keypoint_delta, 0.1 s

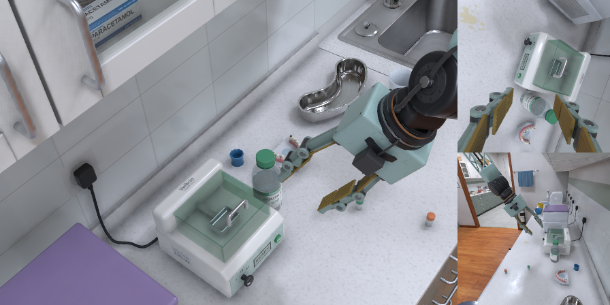R 82 790 651, -51 83 23, -74 -56 37, 80. Camera 1870, -6 73 68, 100 8 0

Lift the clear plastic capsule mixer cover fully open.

R484515469484494524499478527
